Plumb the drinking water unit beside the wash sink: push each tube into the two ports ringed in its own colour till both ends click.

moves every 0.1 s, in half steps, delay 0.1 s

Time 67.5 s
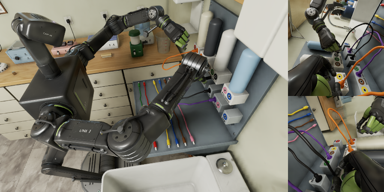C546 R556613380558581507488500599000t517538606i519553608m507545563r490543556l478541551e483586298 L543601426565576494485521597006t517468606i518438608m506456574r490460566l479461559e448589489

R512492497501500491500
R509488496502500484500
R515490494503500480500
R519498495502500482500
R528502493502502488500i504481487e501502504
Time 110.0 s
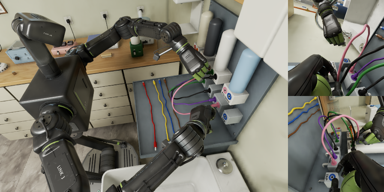C546 R551627330571570512497486599006t517532607i518562608m507543574r490540566l478539560e457603257 L553608373561579502486508599000t519468609i519451609m507454563r489457555l478458551e470579447

R503498409480506499500e477488485 L506512412497504497500t501479487i504515486
R504500423484504498500 L512514454497500499500t500484491i503512490m500500499
R502496452488504498500 L510512481497500499500t500487493i502510492
R501496474491502499500 L506506498
R499494486494502500500 L503502501497500499500
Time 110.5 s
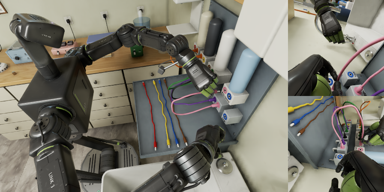C546 R552627310572570500501499600006t517532607i518562608m507543574r490540566l478539560e452602254 L556611358562578500488510599000t519466608i520450608m507454562r489457555l478458551e473582436

R499496492 Lm500501501
L497500497
R497498499
hold
hold
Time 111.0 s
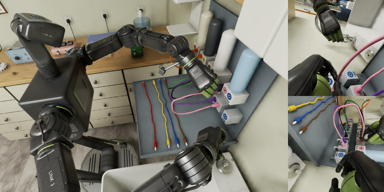C546 R552627309571570498502500600006t517532607i518562608m507543574r490540566l478539560e452602254 L556612357562578499488510599000t519466608i520450608m507455563r489457555l478458551e473583436

hold
hold
R498496505 L496496506
hold
hold
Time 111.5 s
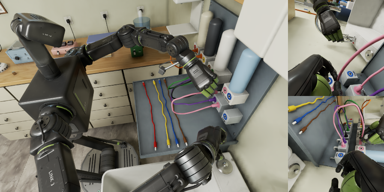C546 R552627309571570498502500600006t517532607i518562608m507543574r490540566l478539560e452602254 L556612358562578499488510599000t519466608i520450608m507455563r489457555l478458551e473583436

hold
L499492498
R496498501 L503488497
L506488498
L504492500
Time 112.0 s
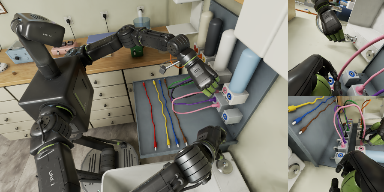C546 R552627309571570498502500600006t517532607i518562608m507543574r490540566l478539560e452602254 L557610357562578499488510599000t519466608i520450608m507455563r489457555l478458551e474583434

L501494502
hold
hold
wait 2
L497498499
hold
